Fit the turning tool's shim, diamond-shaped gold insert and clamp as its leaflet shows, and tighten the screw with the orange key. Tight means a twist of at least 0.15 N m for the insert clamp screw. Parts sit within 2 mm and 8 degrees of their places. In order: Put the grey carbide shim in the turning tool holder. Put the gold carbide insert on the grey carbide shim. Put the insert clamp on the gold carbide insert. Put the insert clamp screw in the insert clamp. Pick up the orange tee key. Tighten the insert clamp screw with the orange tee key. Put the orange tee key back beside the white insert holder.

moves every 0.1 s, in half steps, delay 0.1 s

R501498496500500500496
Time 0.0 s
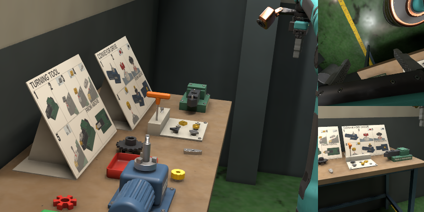C517 R643589751500600500467500406110

R490500491501500503500
R475506481503500505493
R448514464503502509500
R424524448505504512492
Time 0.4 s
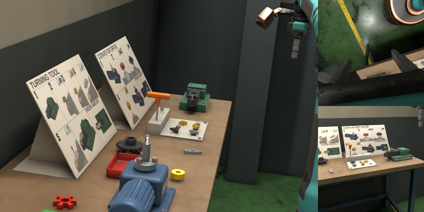C517 R640590749498600501467500406099

R409530437505504516500
R404536433507504517493
R403538435508504520500
R403540435508504520492
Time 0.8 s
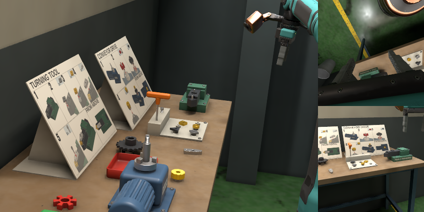C517 R624596738489599504464500407084

R403540435507502519500
R405542436507502517493
R404544438507504517500
R404544438507504519493
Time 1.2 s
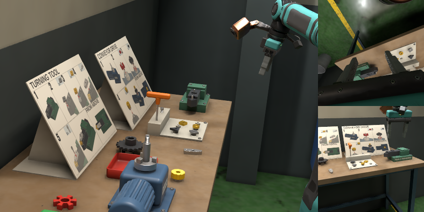C517 R606604727479597509463500407069

R406546438507504519500
R406548438509502518495
R409550437509504518500
R409550437507504517500
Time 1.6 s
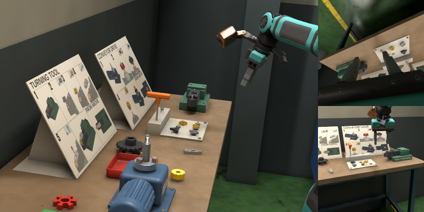C517 R588613716469594514460501408057

R410552440507504517500
R410554441507502517500
R410554441507502517500
R410556441507502517497
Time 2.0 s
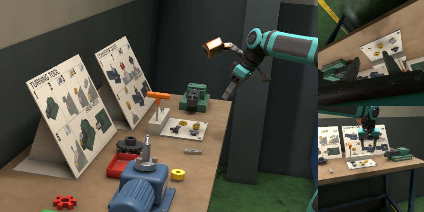C517 R571623704460590519458501409057

R413556443507502517500
R420554447507502517500
R434544456506502514500
R453532468505502510500
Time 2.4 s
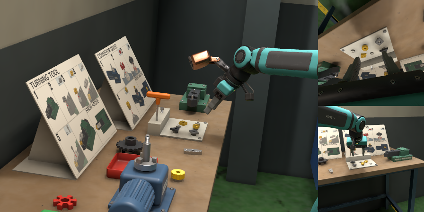C517 R556634694452585523456500410054

R475516481
R490506493501500504500
hold
hold
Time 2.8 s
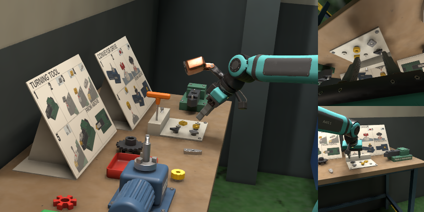C517 R551637691450583525456500410054

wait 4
R503496499
hold
hold
hold
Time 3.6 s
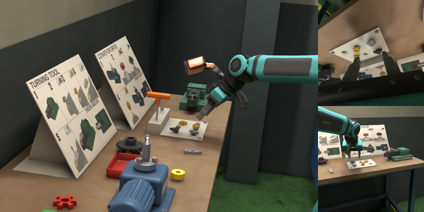C517 R551637691449583525456500410054

R499508497500502500500
R494520498500506500493
R488540498500510500500
R483552501500512500491
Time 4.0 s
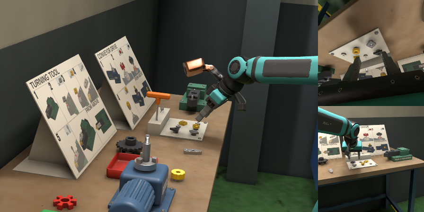C517 R550640691450583526454500411047

R484556499500510500500
R487548500500508500500
R491538501
R495528503
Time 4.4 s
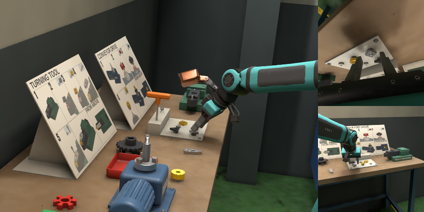C517 R547650691452583529448500414044

R497520501
R500512500
hold
hold
